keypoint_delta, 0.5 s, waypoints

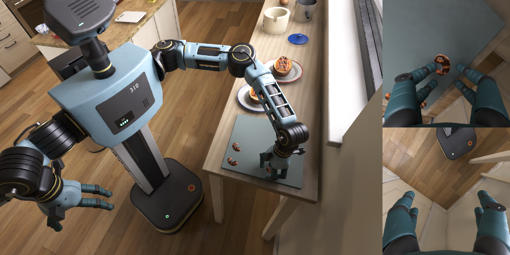R -345 520 169, 0 100 0, 94 0 35, 112, tips 19 -66 131, 19 66 131, -19 66 131, -19 -66 131. L 203 757 366, -14 99 -2, 18 0 -98, 34, tips 19 25 131, 19 -25 131, -19 -26 131, -19 25 131. Base. Camera 788, -10 78 62, 99 12 0

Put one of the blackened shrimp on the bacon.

R500500500t500500500i500500500m500500500r500500500 L499501501498501522506501476t500488500i500513500m500514500r500488500 B500500500
